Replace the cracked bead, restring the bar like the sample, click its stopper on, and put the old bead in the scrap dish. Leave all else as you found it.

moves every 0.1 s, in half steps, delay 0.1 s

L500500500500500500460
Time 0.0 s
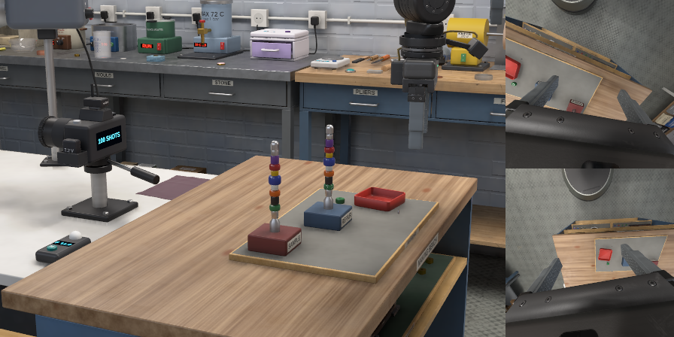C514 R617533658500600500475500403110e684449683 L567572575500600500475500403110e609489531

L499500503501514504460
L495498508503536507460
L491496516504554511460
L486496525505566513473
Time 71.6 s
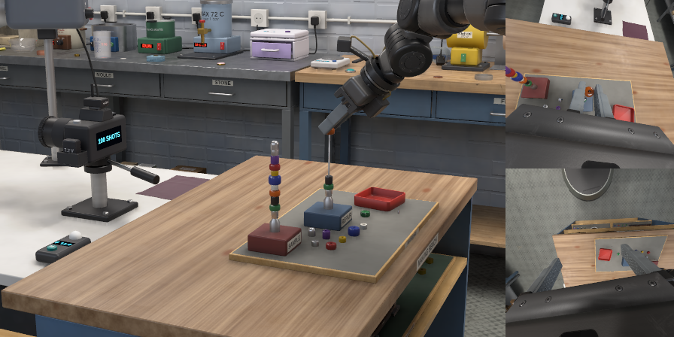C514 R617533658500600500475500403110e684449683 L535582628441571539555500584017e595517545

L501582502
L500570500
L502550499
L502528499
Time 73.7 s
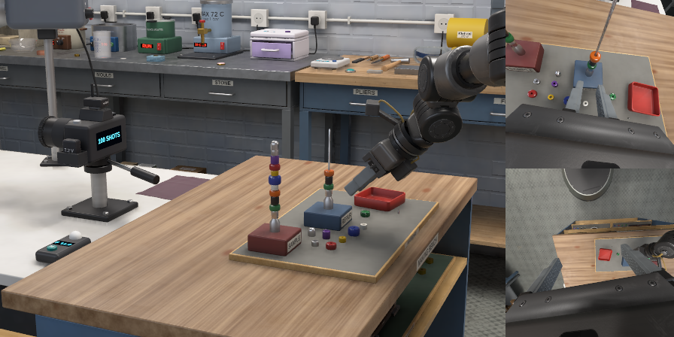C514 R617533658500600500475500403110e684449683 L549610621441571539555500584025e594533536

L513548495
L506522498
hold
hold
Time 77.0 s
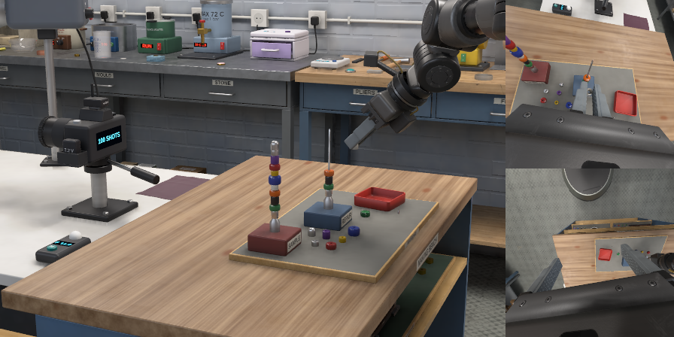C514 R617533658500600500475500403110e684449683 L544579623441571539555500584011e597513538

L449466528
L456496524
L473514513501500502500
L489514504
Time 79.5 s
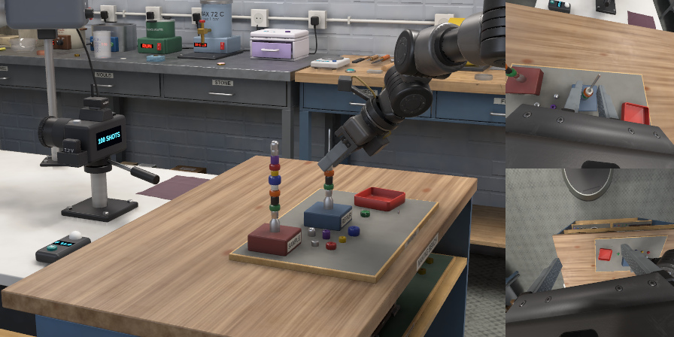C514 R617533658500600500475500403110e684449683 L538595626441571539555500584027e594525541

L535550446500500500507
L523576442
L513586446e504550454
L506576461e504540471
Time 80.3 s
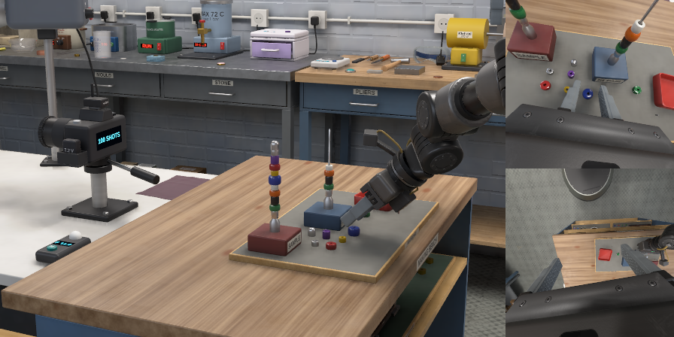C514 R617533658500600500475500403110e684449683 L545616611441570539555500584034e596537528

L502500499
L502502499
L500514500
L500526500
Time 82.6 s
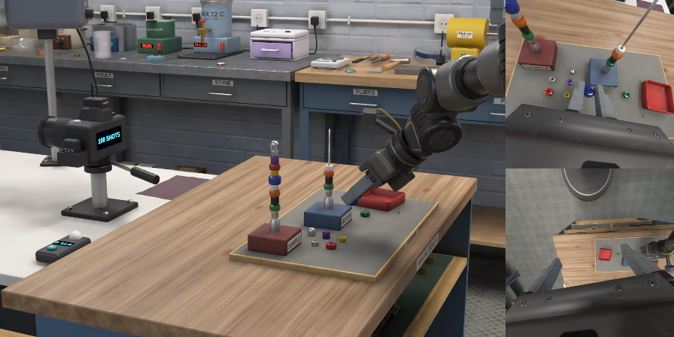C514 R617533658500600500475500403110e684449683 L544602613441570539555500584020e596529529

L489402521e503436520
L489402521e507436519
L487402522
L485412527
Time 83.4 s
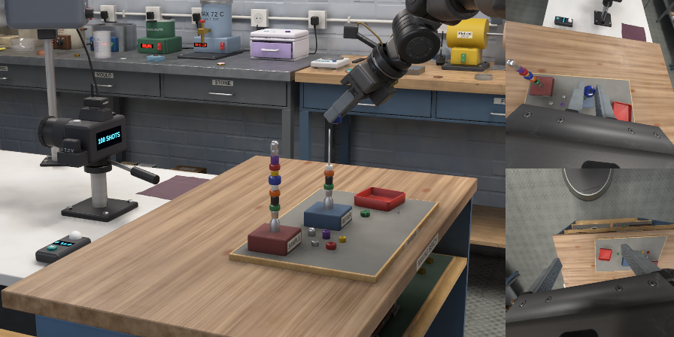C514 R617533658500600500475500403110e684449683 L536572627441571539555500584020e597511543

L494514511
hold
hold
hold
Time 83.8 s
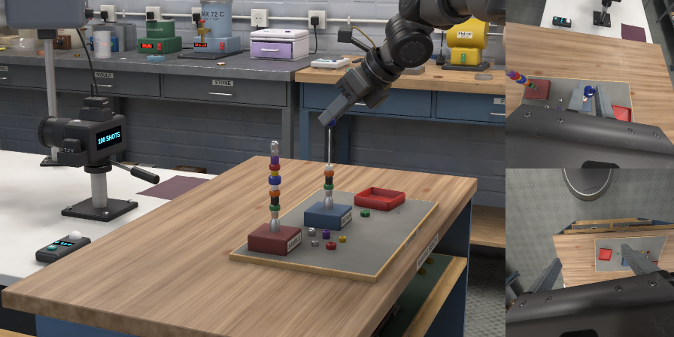C514 R617533657500600500475500403110e684449683 L535574628441570539555500584020e597512545

L501508502
L500518500
L500544500
L499566498
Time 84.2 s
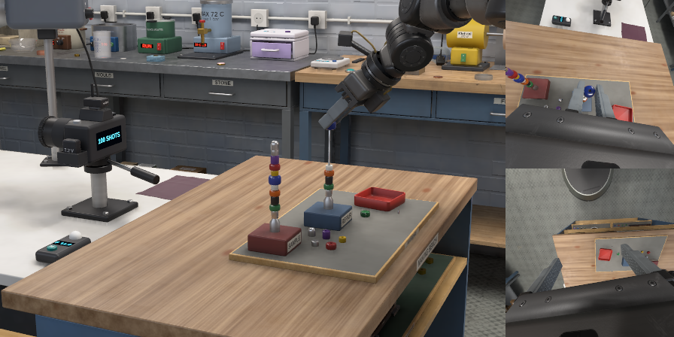C514 R617533658500600500475500403110e684449683 L535578628441571539555500584020e596515545

L500574500
L500564500
L500544500
L502522499500502500516
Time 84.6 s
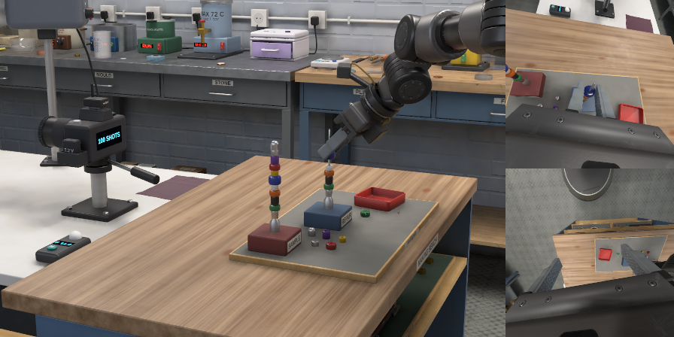C514 R617533658500600500475500403110e684449683 L535592629441571539555500584020e594524545

L502508499
hold
hold
hold
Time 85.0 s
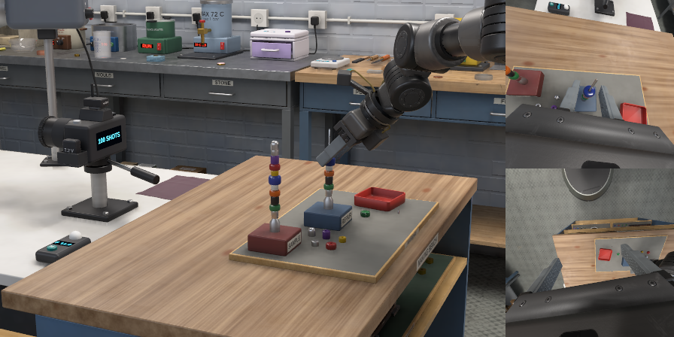C514 R617533658500600500475500403110e684449683 L535593628441571539556500583036e594524545

hold
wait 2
L518496486e502490484
L537498473e505484468
L537510458
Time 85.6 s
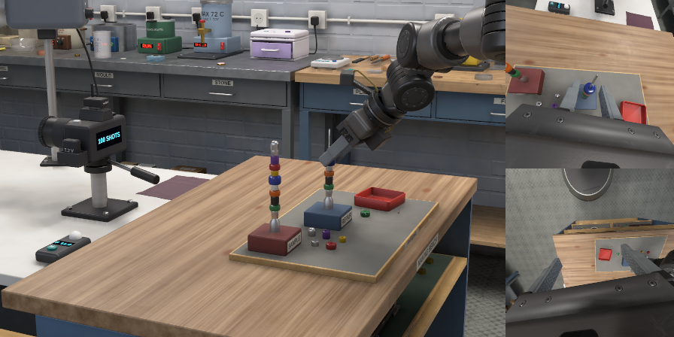C514 R617533658500600500475500403110e684449683 L538593626441571539556500583036e595523541

L526528445500498500489
L507552435
L492568430
L487578428
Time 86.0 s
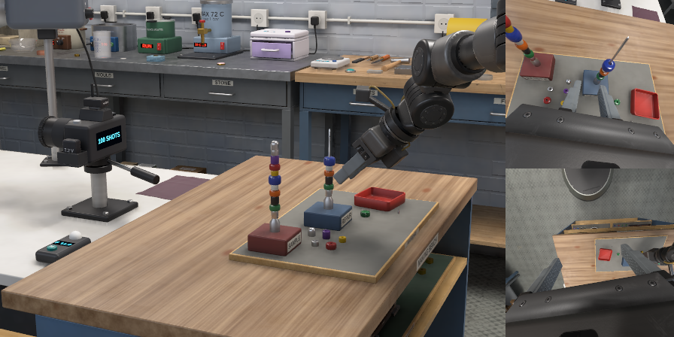C514 R617533658500600500475500403110e684449683 L541602613441571539555500584025e596528530

L487574434
L493560453
L498542477
L500522494
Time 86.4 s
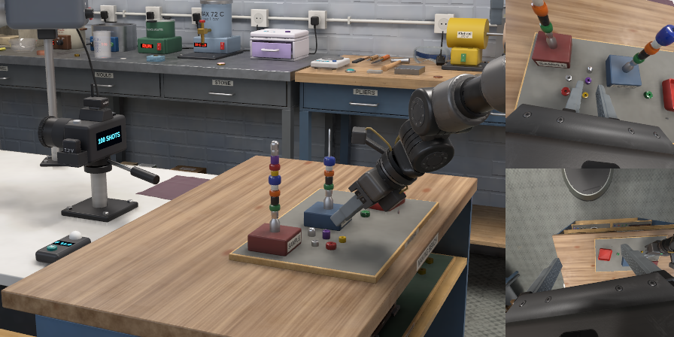C514 R617533657500600500475500403110e684449683 L539615603441571539555500584025e598537522

hold
hold
hold
L500514500
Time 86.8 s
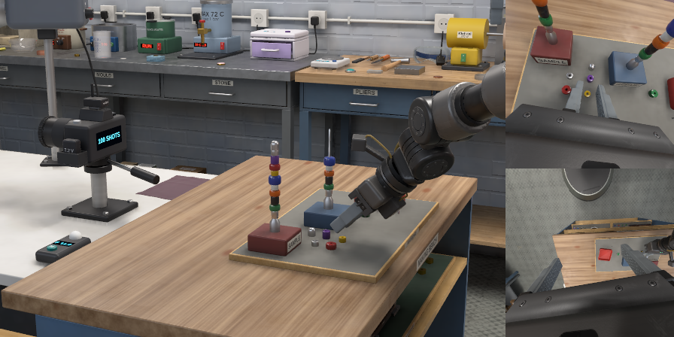C514 R617533658500600500475500403110e684449683 L539616603441571539555500584025e598538522

L500528500
L501528502
L501516502
hold
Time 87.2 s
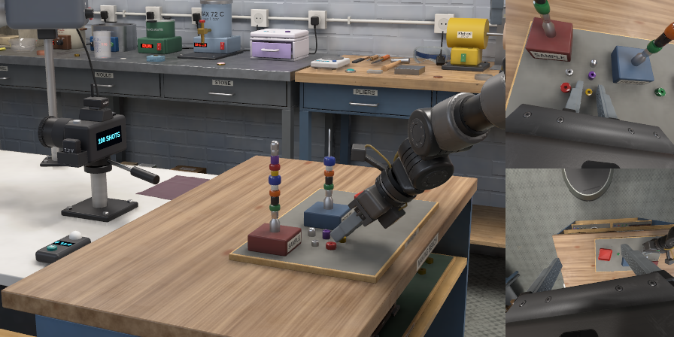C514 R617533658500600500475500403110e684449683 L539621603441571539555500584025e598541522

hold
L502500499500500500482
L500500500
Le498494501
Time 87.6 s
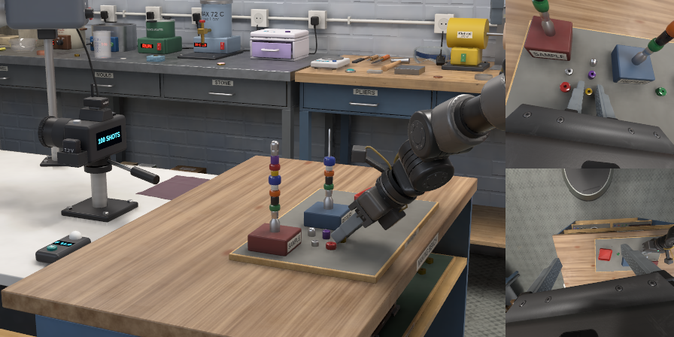C514 R617533658500600500475500403110e684449683 L539621603441571539555500584012e598541522

hold
hold
hold
L500478500
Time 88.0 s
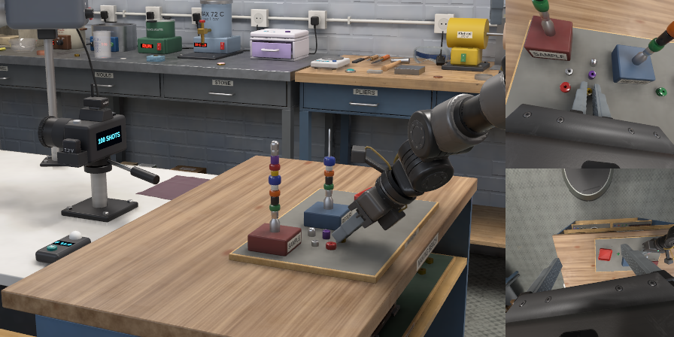C514 R617533658500600500475500403110e684449683 L539621603441571539555500584011e598541523

L499452503
L499424513
L498410522
L497402531e496436523
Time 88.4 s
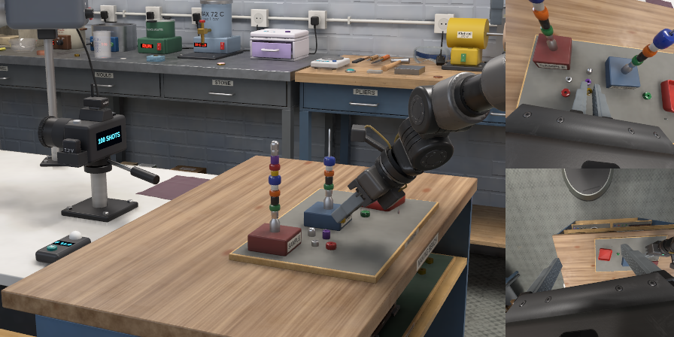C514 R617533658500600500475500403110e684449683 L539607605441570539555500584011e598533523

L495402536e498432529
L494404539e500434532
L493406537e501442532
L494404539e505438535
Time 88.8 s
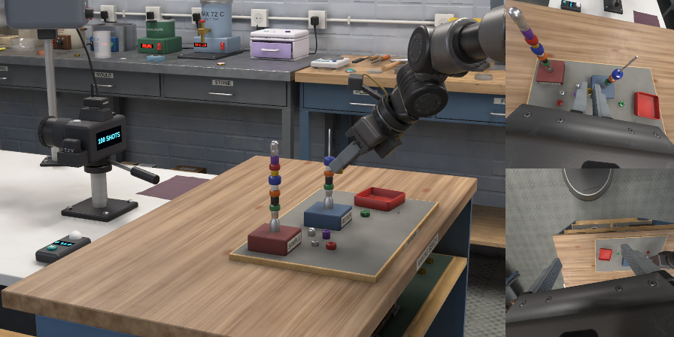C514 R617533658500600500475500403110e684449683 L537587613441571539555500584011e597519529

L493412543
L490432557
L490462568
L491494555
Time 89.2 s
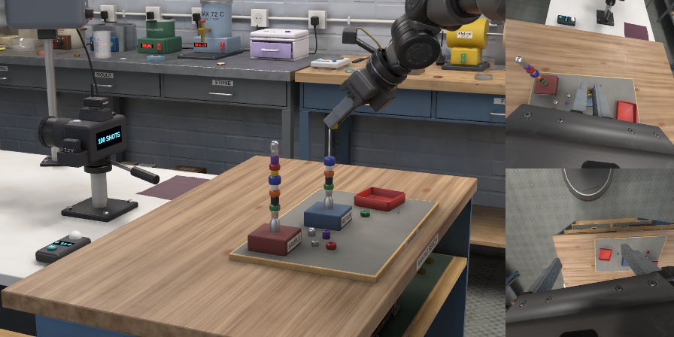C514 R618533658500600500475500403110e684449683 L536572624441571539555500584011e597510541

L493514533
L498514511
hold
hold
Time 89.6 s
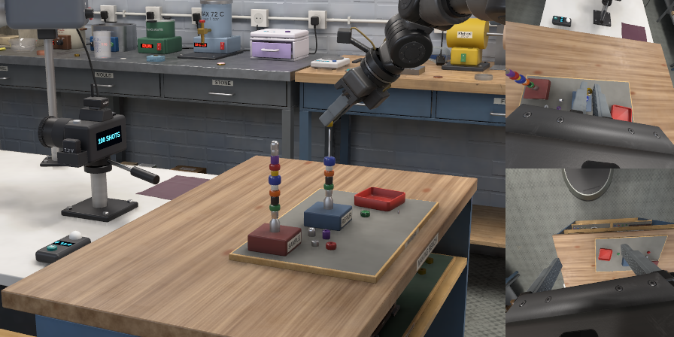C514 R617533658500600500475500403110e684449683 L535575628441571539555500584011e597512545

hold
L501500502
hold
L500504500
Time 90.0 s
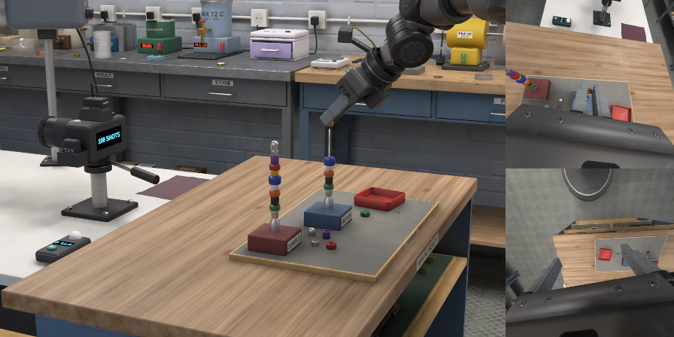C514 R617533658500600500475500403110e684449683 L535574629441571539555500584011e597512545

L499510498
L502526499
L502546499
L500558500
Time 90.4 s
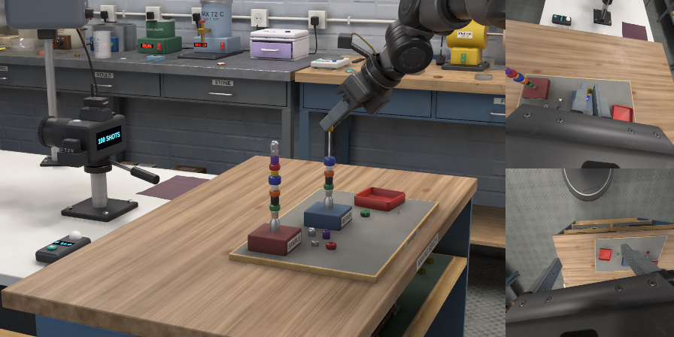C514 R617533658500600500475500403110e684449683 L535580628441571539555500584011e596515545

L500554500
L500540500
L502524499
L502510499500502500516
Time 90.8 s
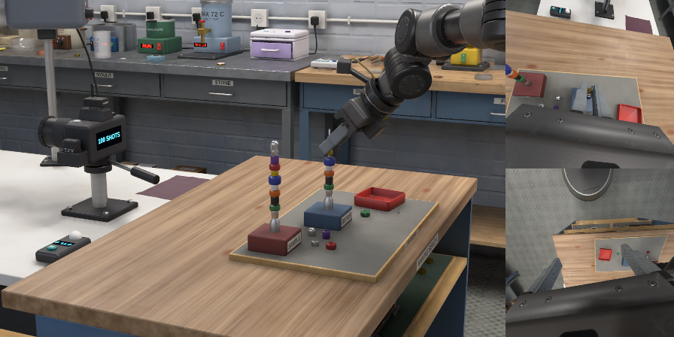C514 R617533658500600500475500403110e684449683 L535589628441571539555500584011e595521545

hold
L500500500500500500500
hold
hold
hold
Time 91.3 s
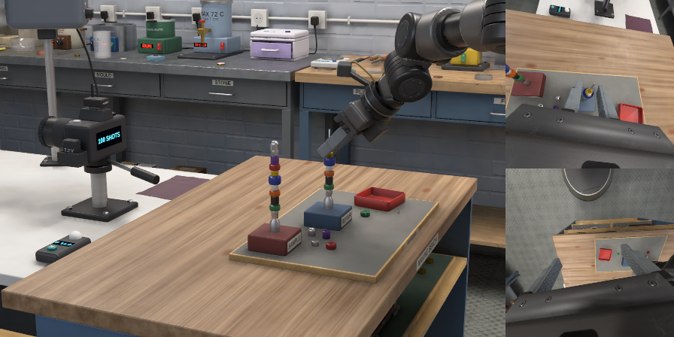C514 R617533658500600500475500403110e684449683 L535589628441571539555500583027e595521545

L519498488
L535498474
L535506457e506492455
L522522446500500500504
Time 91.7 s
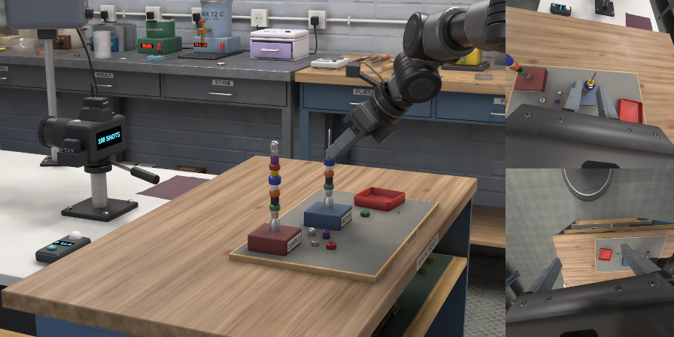C514 R617533658500600500475500403110e684449683 L540589623441571539555500583027e595520539

L501542435
L483558427
L472566421
L472566423
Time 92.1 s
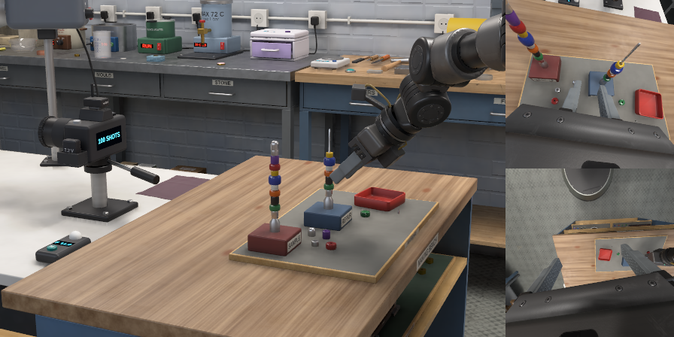C514 R617533658500600500475500403110e684449683 L538600609441571539555500583031e597527526

L478566425
L480564431
L486552454e508526476
L493540475e505520490
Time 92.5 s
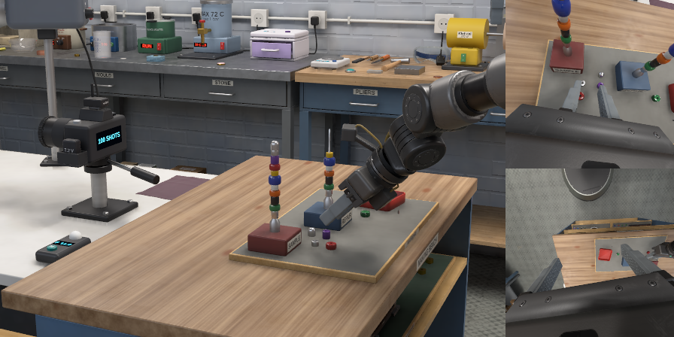C514 R617533657500600500475500403110e684449683 L534613595441571539555500583031e599536517

L498520494
L500508500
hold
hold
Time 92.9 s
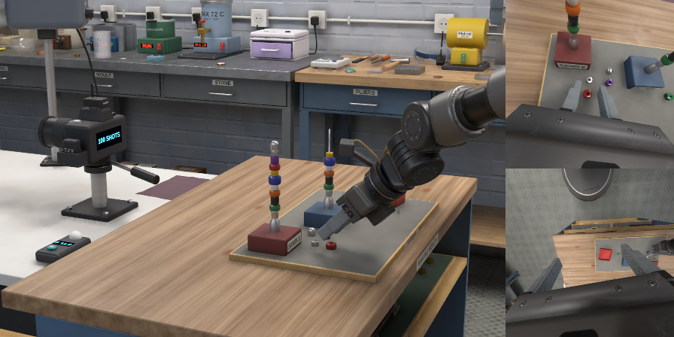C514 R617533658500600500475500403110e684449683 L533616594441571539555500583031e600537517

L500514500
L500528500
L500528500
L500516500
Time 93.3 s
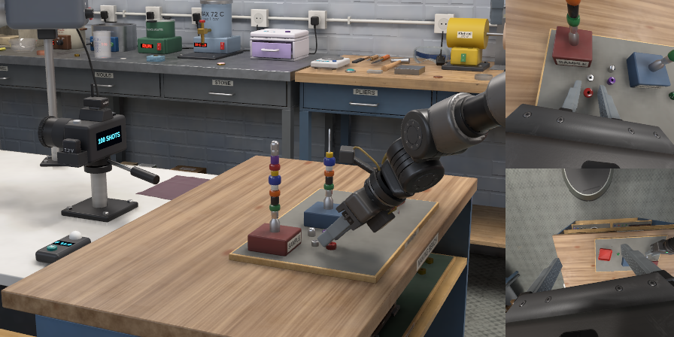C514 R617533658500600500475500403110e684449683 L533620594441571539555500583031e599540518

hold
hold
L502498499500500500477
hold
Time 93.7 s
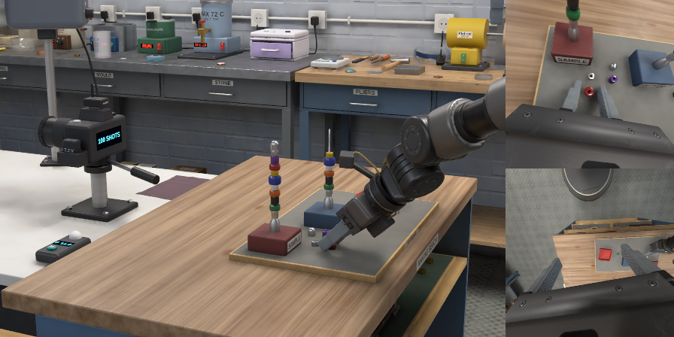C514 R617533658500600500475500403110e684449683 L533621594441571539555500583031e599541518

L500500500
hold
hold
hold
L501476502
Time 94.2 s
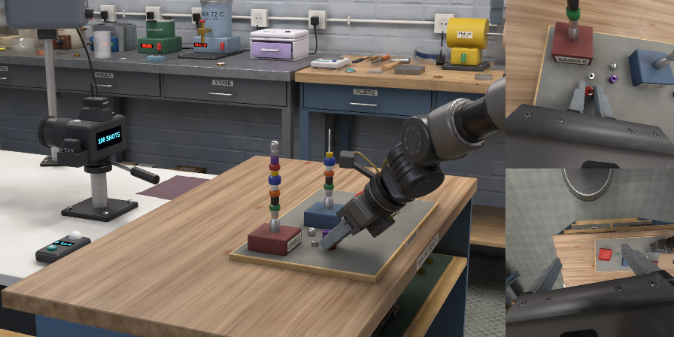C514 R617533658500600500475500403110e684449683 L533621594441571539555500583017e599541518

L500448506
L501422519
L503408535e495440519
L503404548e491434533
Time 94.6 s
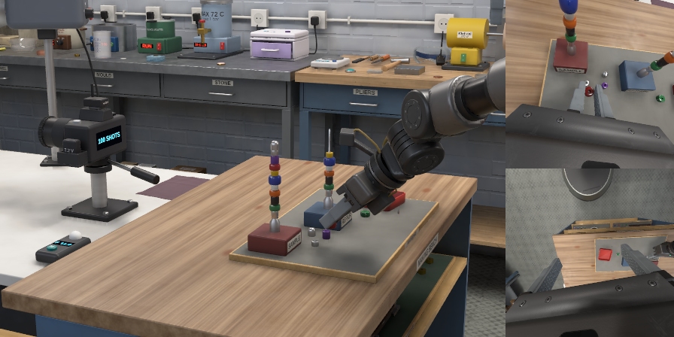C514 R617533657500600500475500403110e684449683 L533607598441571539555500583017e599532518

L502406555
L503408557
L503408557
L502408555
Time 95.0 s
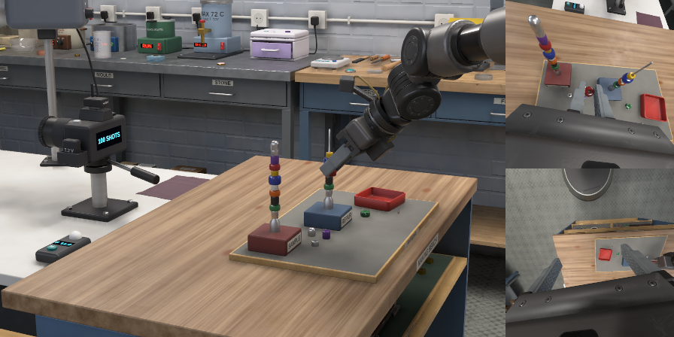C514 R617533658500600500475500403110e684449683 L534587609441571539555500583017e598520527

L502410559
L504432571
L505458580e496470574
L503488563e496486562
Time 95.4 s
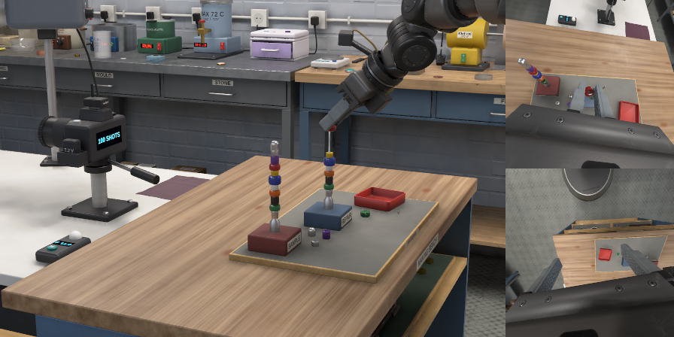C514 R617533658500600500475500403110e684449683 L535573624441571539555500583017e597511540

L501512536
L501516515
L501506502
hold
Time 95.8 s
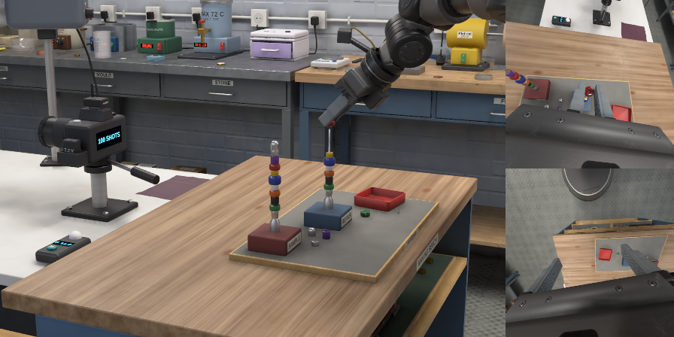C514 R617533658500600500475500403110e684449683 L535575628441571539555500583017e597511545

hold
hold
hold
L500506500
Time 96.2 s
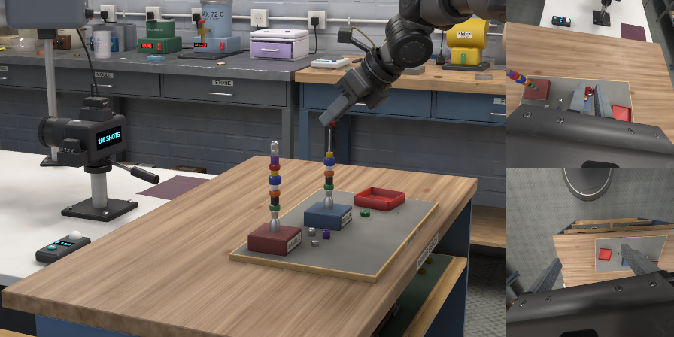C514 R617533658500600500475500403110e684449683 L535574629441571539555500583017e597511545

L499516498
L499534498
L500546500
L503548501
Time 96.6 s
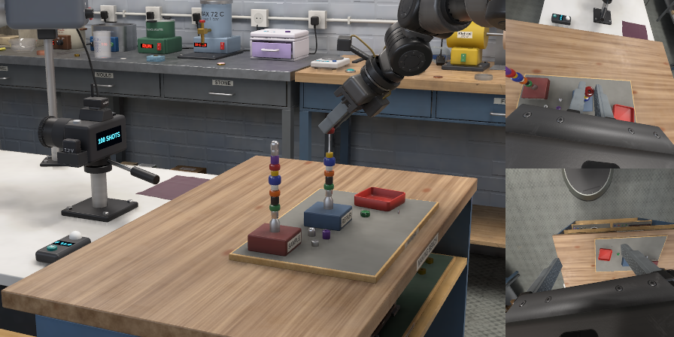C514 R617533658500600500475500403110e684449683 L535581628441571539555500583017e596515545

L500538500
L502526499
L502514499500500500516
hold
